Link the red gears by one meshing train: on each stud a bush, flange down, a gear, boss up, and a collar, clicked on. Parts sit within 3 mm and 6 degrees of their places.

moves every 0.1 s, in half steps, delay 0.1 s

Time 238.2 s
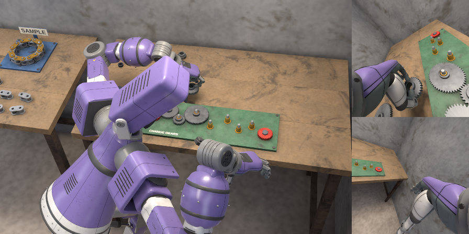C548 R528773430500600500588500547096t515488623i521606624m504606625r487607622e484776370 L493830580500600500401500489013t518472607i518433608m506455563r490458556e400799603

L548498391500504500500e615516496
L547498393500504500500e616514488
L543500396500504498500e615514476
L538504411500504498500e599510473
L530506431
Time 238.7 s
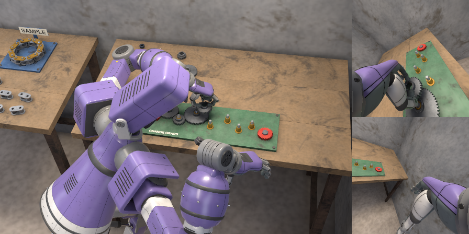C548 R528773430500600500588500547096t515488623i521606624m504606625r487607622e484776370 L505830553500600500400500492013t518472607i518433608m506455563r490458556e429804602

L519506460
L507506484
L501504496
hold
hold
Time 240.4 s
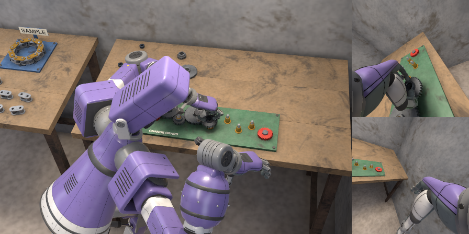C548 R528773430500600500588500547096t515488623i521606624m504606625r487607622e484776370 L509836542508600506401508493013t518472607i518433608m506455563r490458556e438808598

L502504502
L505502503
L507500505
L505500503
L500502500497500505500
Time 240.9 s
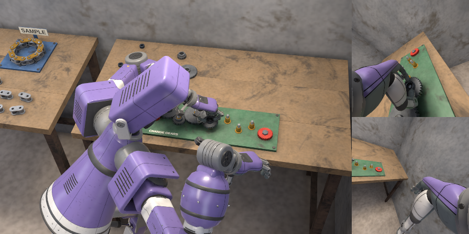C548 R528773430500600500588500547096t515488623i521606624m504606625r487607622e484776370 L509837543509599507401509493013t518472607i518433608m506455563r490458556e438809598

L500506500495500507500
L500508500495500507500
L500510500495500505500
L500510500497500505500t501473483m500500499r500499500
L500510500497500505500
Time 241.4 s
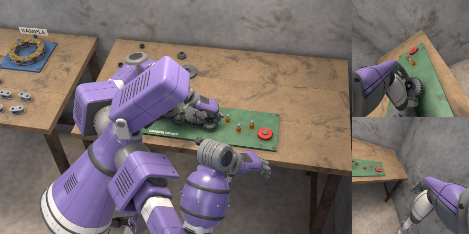C548 R528773430500600500588500547096t515488623i521606624m504606625r487607622e484776370 L509839543504600503400505493013t518472607i518433608m506455563r490458556e438810598

L500510500497500505500
L500512500497500505500
L500510500497500505500
L500508500
L500504500
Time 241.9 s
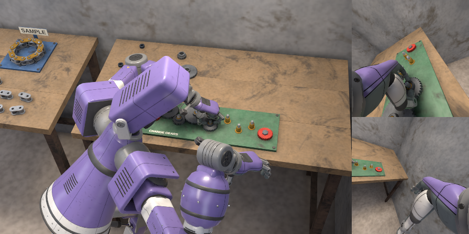C548 R528773430500600500588500547096t515488623i521606624m504606625r487607622e484776370 L509842543500600501400500493013t517472607i518433608m506455563r490457556e438811598

hold
hold
Lt501484492i502517491
Lt500498500i500502500
L500502500500502500500t500501500i500499500
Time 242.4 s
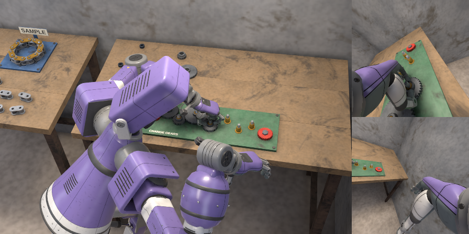C548 R528773430500600500588500547096t515488623i521606624m504606625r487607622e484776370 L509843542500600500400500493013t517472607i517433608m506455562r490457556e437812598

Lt500502500i501498500
Lt500502500i501497500
L500500500t500503500i500497500
L500492500500498502500t499508500i499493500m500501504r500502503
L500482500i498494499m500502507r500501505
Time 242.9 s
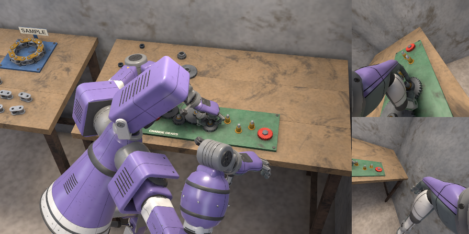C548 R528773430500600500588500547096t515488623i521606624m504606625r487607622e484776370 L509843543500600500400500494018t517475607i518429609m506455563r490457556e437812598

L500468500i499496499m500501509r500501505e507480503
L498458502i499499499r500501506e507472503
L495456517500500498500m500499505r500501505e488472511
L491466538500502498500r500501504
L485478568m500500502
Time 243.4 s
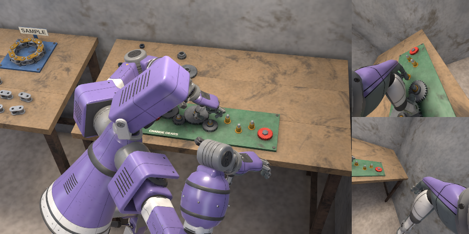C548 R528773430500600500588500547096t515488623i521606624m504606625r487607622e484776370 L508834545500600500400500493027t516482607i516424608m506456573r490459564e438807599

L479488592500504500500r500501501
L473498605500504500500
L474504607500506500500r500500501
L474504607
L476504607500504500500
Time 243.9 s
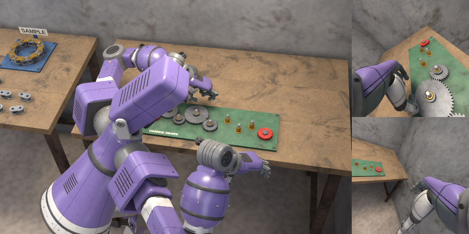C548 R528773430500600500588500547096t515488623i521606624m504606625r487607622e484776370 L502832569500600500400500497027t516482607i516424607m506457574r490460566e417804604

L476506607500504500500
L474506607500504500500
L473506605500504500500
L475504605502506500500
L475506605e475486497
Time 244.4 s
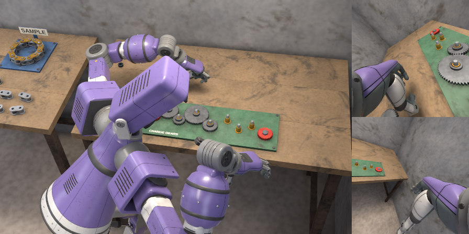C548 R528773430500600500588500547096t515488623i521606624m504606625r487607622e484776370 L495834596500600499400500501027t516482607i516424607m506457574r490460566e400800603

L476506607500504500500e481488498
L474510607500504500500
L476516598502506500500
L479526581
L486534556
